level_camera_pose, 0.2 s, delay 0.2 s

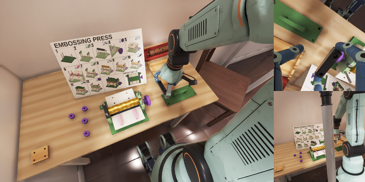R 138 504 314, 0 100 -1, -93 -1 -38, 79, tips 0 -46 147, 44 21 147, -43 20 147. Base. Head -22 60. Camera 642, 0 87 50, 100 0 0
R534626329500600499407499462079t500500500i500500500m500500500 B500500500 E500500

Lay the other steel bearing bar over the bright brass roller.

R513622322498600499407498462064i489498499m511499499 E500499
